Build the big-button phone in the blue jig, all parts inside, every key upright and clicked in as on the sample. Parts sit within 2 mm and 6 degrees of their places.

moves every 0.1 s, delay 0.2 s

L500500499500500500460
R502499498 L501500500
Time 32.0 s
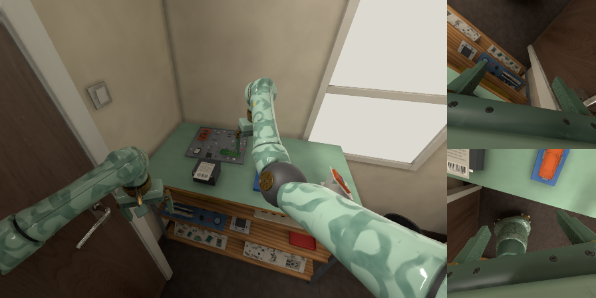C540 R527609379500600501597499523110e528574309 L444630326501600500402501480110e397583271

R506499495 L503499501
R512500491 L505499503
R519500487 L507499505
R526499484 L510499507
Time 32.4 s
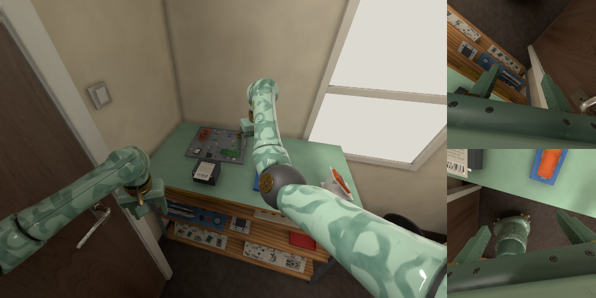C540 R529609378500600501597500523110e528575308 L445630326501600500402501480070e397583271

R531499481e490509490 L512499509
R536500477e484504490 L513500510
R539500474e485501491 L515500510
R540501473 L516499510
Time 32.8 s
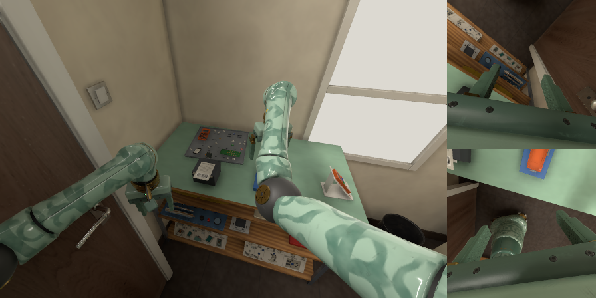C540 R540608370500600501597500523110e526580304 L449630330500600499402500480070e401582274

R542501472 L516499511
R543500472 L516499512
R542500472 L516499512
R539500474 L514500510
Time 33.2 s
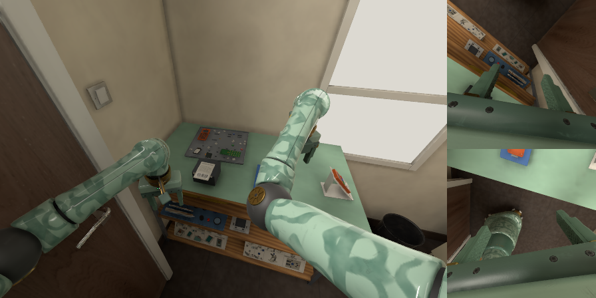C540 R558609359500600502597500523110e521581301 L456630335500600499402500480070e408582279

R536499476 L513500509
R532499479 L512499509
R528499482 L510499507
R521499487 L508500505
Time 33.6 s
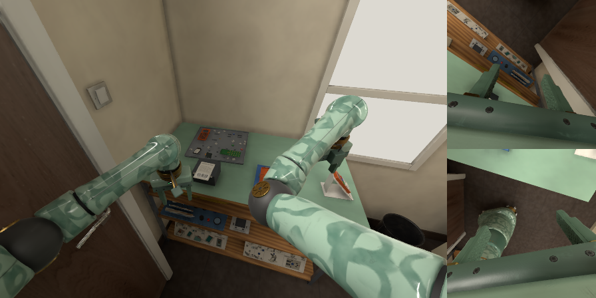C540 R574609348500600501597500523110e522580303 L462630339500600499402500480070e416581283

R513499491 L505500503
R507500495 L502499502
hold
hold
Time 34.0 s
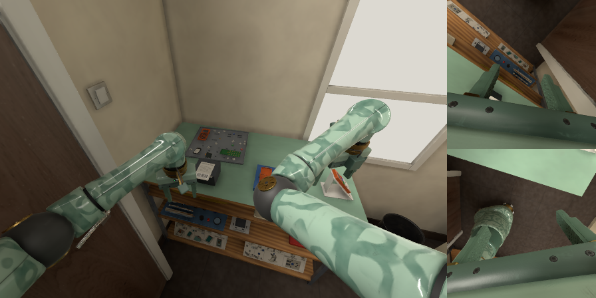C540 R582609343500600501597499523110e525579304 L465630342500600499402500480070e420580284

hold
R500499499
B502501497
B504501494
B505502492
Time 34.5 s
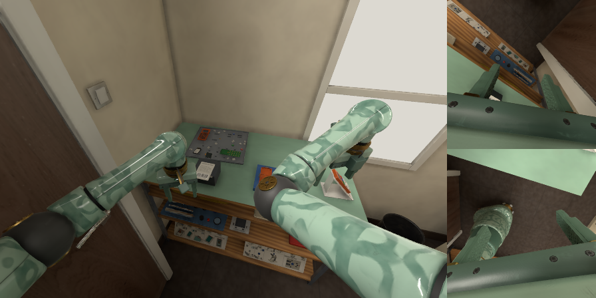C540 R583608343501600501597499523110e525579305 L465630342500600500402500480070e420579284

B507503489
B509503486
B511503484
B513504482
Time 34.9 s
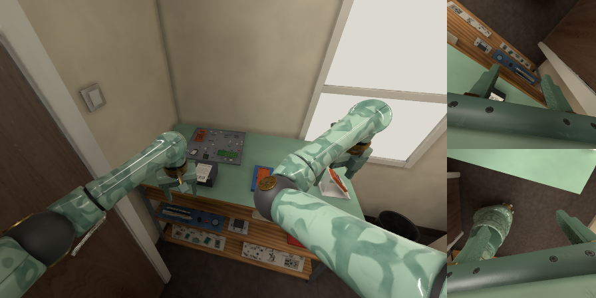C540 R583608343501600501597499523110e525579304 L465630342501600500402500480070e420579284

B514505479
B515505477
B518506474
B519506472
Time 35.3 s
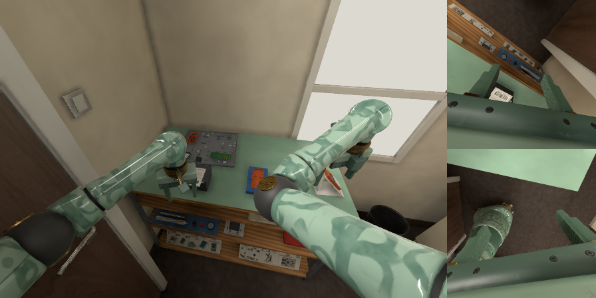C540 R583609343501600501597499523110e525579304 L465630342501600500402500480070e420579283

B520506470
B521507469
B523507467
B524507465
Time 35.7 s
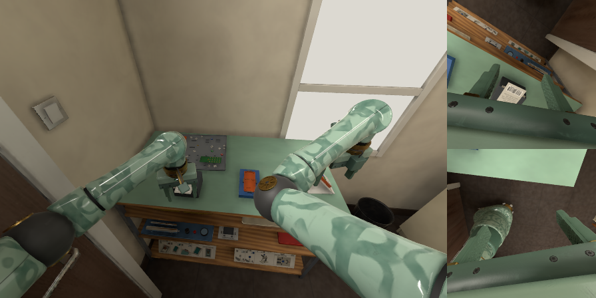C540 R583608343501600501597499523110e525579304 L465630342500600500402500480070e420579282

B524508464
B525508462
B526508461
B527508460
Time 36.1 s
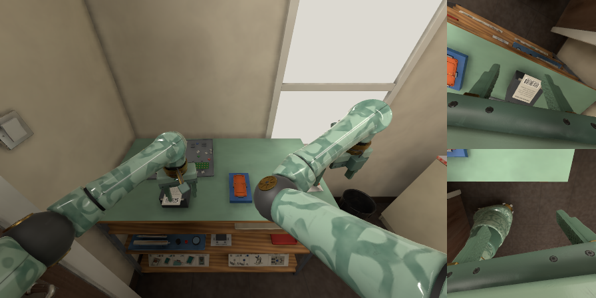C540 R583609343501600501597499523110e525579304 L465630342500600500402500480070e420579282

B527508460
B528509459
B528509459
B529509458
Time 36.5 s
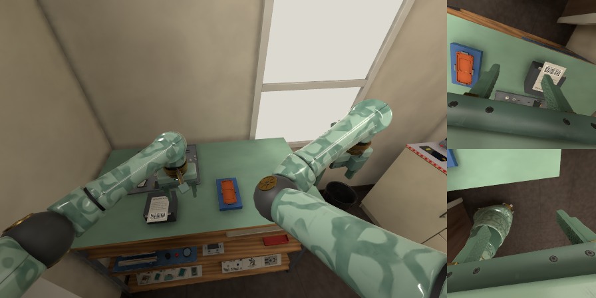C540 R583608343501600501597499523110e525579304 L465630342500600500402500480070e420579282

B528509458
B528508458
B528508459
B528509460
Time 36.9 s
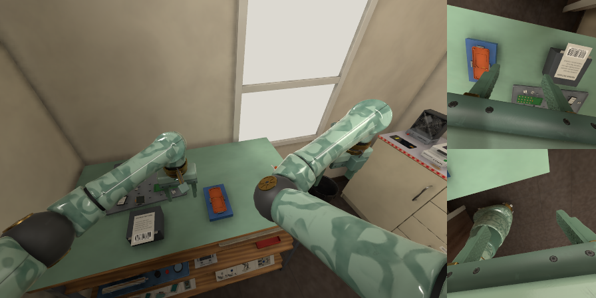C540 R583608343501600501597499523110e525579304 L465630342501600500402500480070e421579282

B527509460
B526508461
B526508461
B526508462
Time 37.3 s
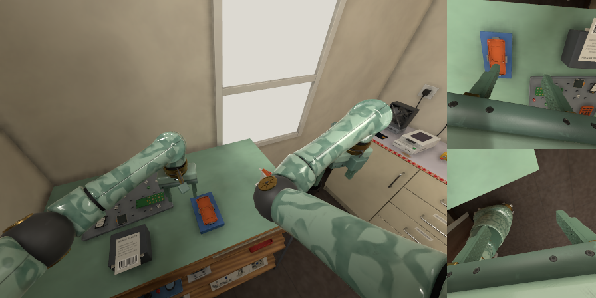C540 R583608343501600501597499523110e525579304 L465630342501600500402500480070e421579282

B524507464
B523507466
B523507467
B521507469
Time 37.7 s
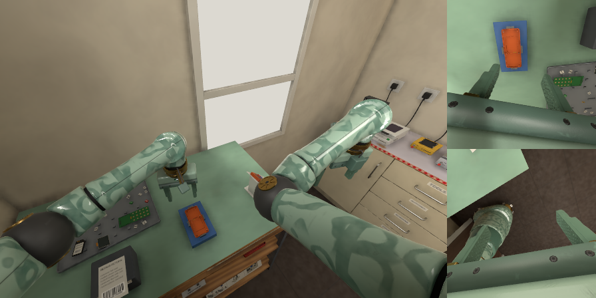C540 R583609342501600501597499523110e525579304 L465630342501600500402500480070e421579282

B519506471
B518506473
B517506475
B516505477
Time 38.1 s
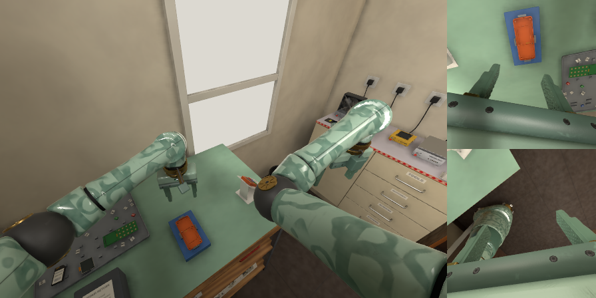C540 R583608343501600501597499523110e525579304 L465630342501600500402500480070e421579283

B514504480
B512504482
B510504484
B508503487
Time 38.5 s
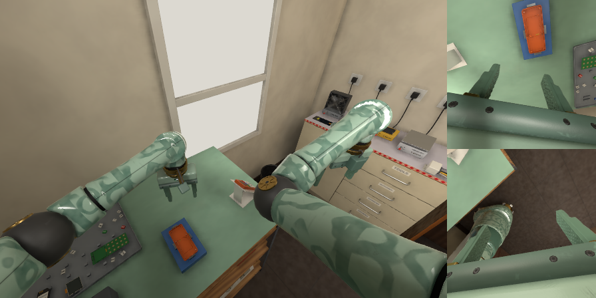C540 R583609342501600501597499523110e525579304 L465630342501600500402500480070e421579283

B507502490
B506502492
B504501495
hold
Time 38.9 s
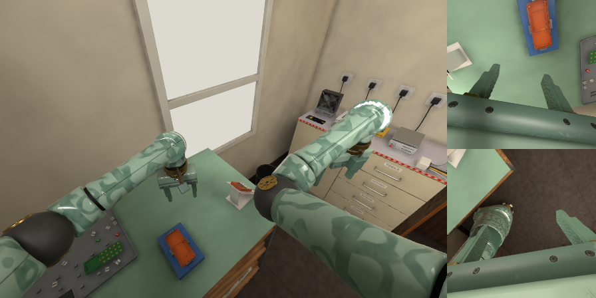C540 R583608343501600501597499523110e525579304 L465630342501600500402500480070e421579284

hold
L498500497
L494501496500499500500
L488502494500498500500
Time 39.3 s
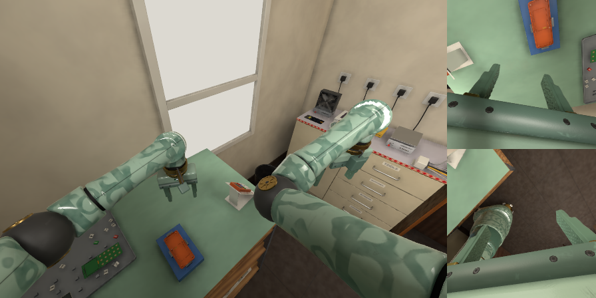C540 R583608343501600501597499523110e525579305 L465630342501600500402500480070e420579285

L483503491500497500500
L479504487500497500500
L475504485500496500500
L470505483500496500500
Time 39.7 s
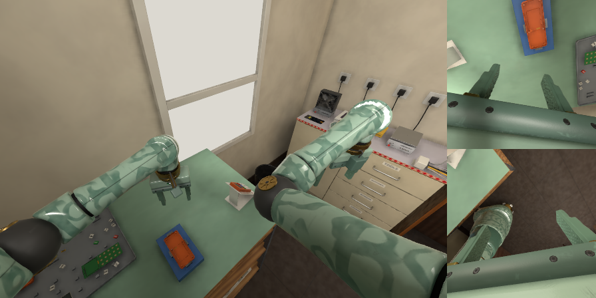C540 R583609343501600501597499523110e525579305 L459631338501600500403501476070e415581282

L467507481500495500500
L464507479499494500500
L461507478499494500500
L459508477500494500500
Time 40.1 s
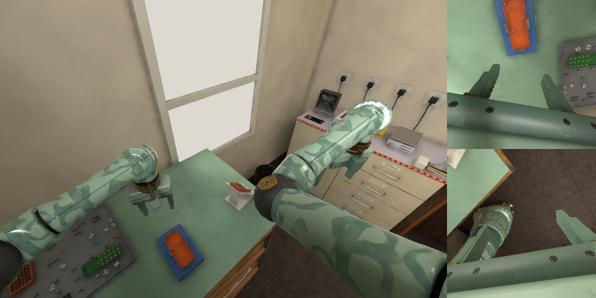C540 R583609343501600501597499523110e525579305 L445634331500600500405501469070e403583274

L457508475500494500500e470503467
L456508474499493500500e472502466
L454509474499493501500
L455509475500493501500
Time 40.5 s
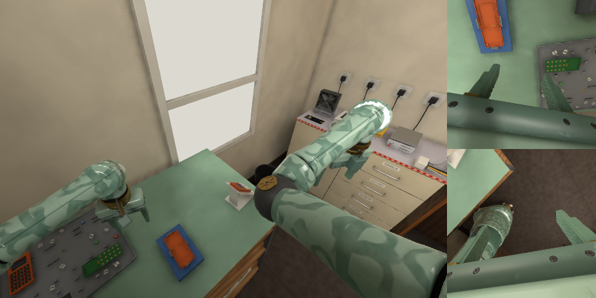C540 R583609343501600501597499523110e525579305 L427638321501600500408501460070e388584262

L455509475500493500500
L456508475500493500500
L456508475500493500500
L458508476500494500500
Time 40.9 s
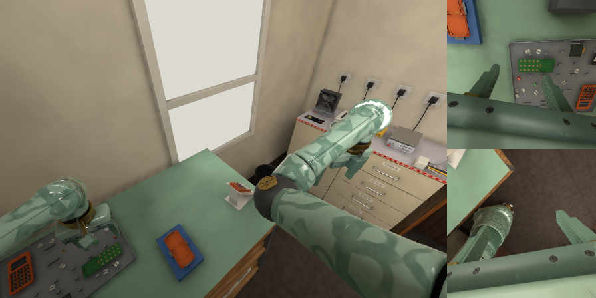C540 R583608343501600501597499523110e525579305 L407642310500600500413500451070e377582246

L460508477500494500500
L463507478499494500500
L465506480499495501500
L469505483500496501500
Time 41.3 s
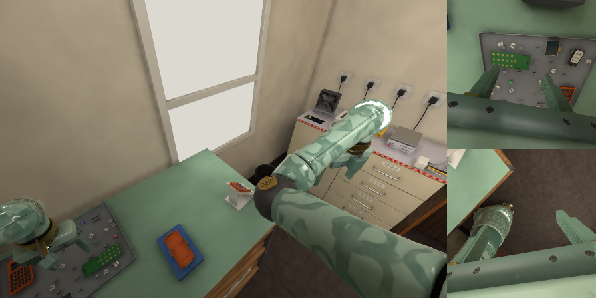C540 R583608343501600501597499523110e525579305 L387646299501600500419500442070e368576230

L473505484500496500500
L477504487500496500500
L481503489500497500500
L488502492500498500500
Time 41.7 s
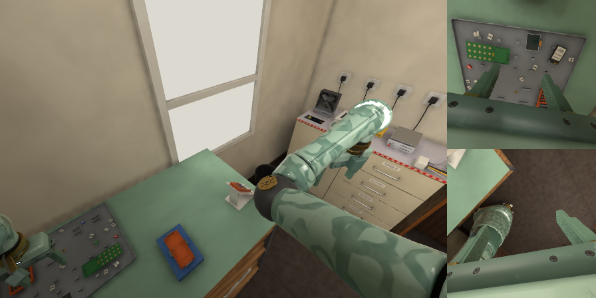C540 R583608343501600501597499523110e525579305 L375648292500600500422500437070e366572224

L493501496
L496500498
hold
hold
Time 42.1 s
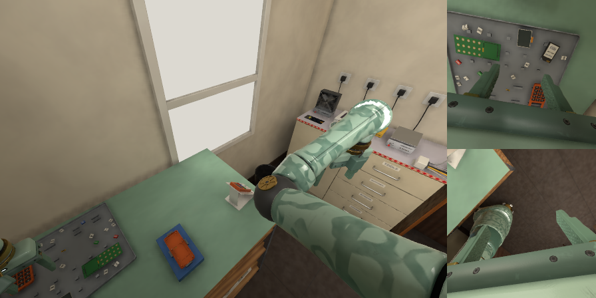C540 R583608343501600501597499523110e525579305 L370649290500600500424500435070e365570222

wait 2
R500501500
R500503500e500504500 L501499500e500503499
R500505500e500506501 Le499504498
R501507499e499507501 Le498503498
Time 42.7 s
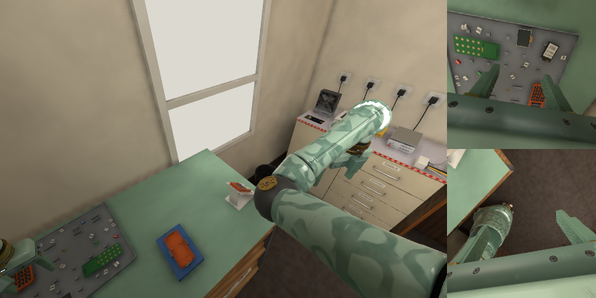C540 R583609343501600501597499523110e525579305 L370649290500600500424500435070e365570221

R500507499e499508501 Le498503499
R500509500e499510501 Le498504499
R500511500e499511502 Le497504498
R500513500e499513502 Le497505498
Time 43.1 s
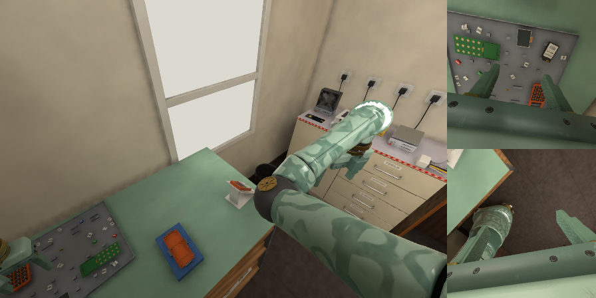C540 R583609342501600501597499523110e525579304 L370645289500600500424500435070e364568220

R500514500e499514502 L500499500e497506498
R500515500e499515502 Le497506498
R500517499e499517503 Le496507498
R500517499e498518503 Le496507498
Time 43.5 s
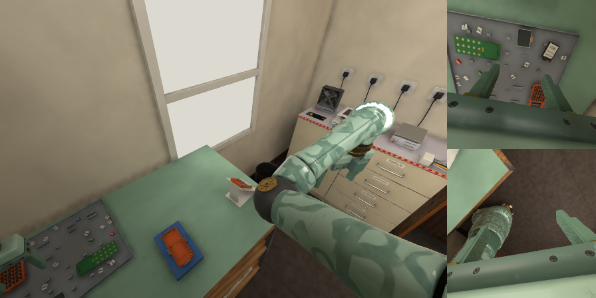C540 R583609341501600501597499523110e525579304 L371639288500600500424500435070e363564218

R500518500e498518504 L500499500e496507498
R501519500e498519504 Le497508498
R501520500e499521504 Le497509498
R500520500e498521504 Le497508498
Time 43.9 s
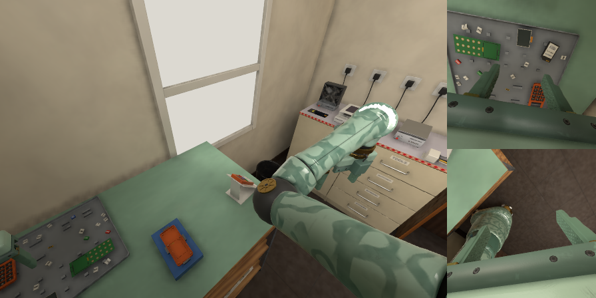C540 R583609339501600501597499523110e525578303 L371631286500600500424500435070e362559216

R500522500e498522504 Le497509498
R500522500e498522504 Le498509498
R500522500e498522504 L501499499e498509499
R500522499e498523504 Le498509499
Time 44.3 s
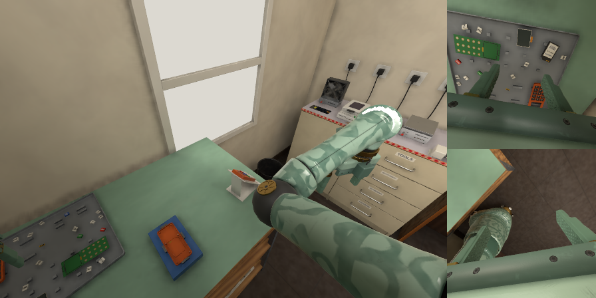C540 R584609336501600501597499523110e524578302 L372621283500600500424500435070e361553212

R501523499e498523504 Le498510499
R501522500e498522504 Le499509499
R500522500e498522504 Le499509499
R500520500e498521505 Le499510500
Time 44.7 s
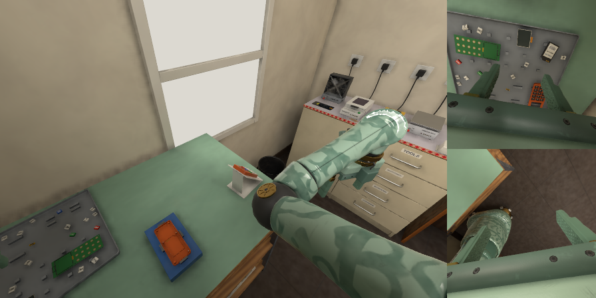C540 R585610333501600501597499523110e524581301 L372611280500600500424500435070e361547208

R500520499e498521505 Le499510500
R500519499e497520506 Le499509500
R500519500e497519507 L500500500e500509500
R500519500e497519507 L501501499500500500500e500510500
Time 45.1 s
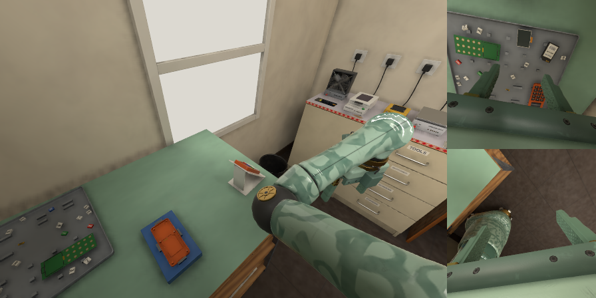C540 R585610330501600501597499523110e524580299 L373603277500600500424500435070e361543205

R500518500e497519507 Le500510499
R500517500e497517508 Le500510500
R500516499e496516509 L500500500e500510501
R500515499e497515508 Le501509501
